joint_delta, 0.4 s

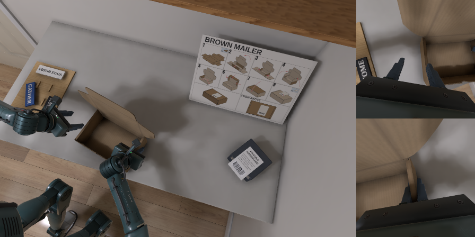R joints 76 47 -80 109 52 -73 59, 555 -184 828, 57 5 -82, 8 -100 0, 9. L joints 93 31 -84 112 67 -89 67, 492 72 907, 49 -5 -87, -21 -97 -7, 58. Torso joints 261. Base. Camera 449 -443 1792, 29 20 -93, 57 -82 0

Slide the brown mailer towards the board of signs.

R496484498534479465551498 L513634527503678508046500 B500500500
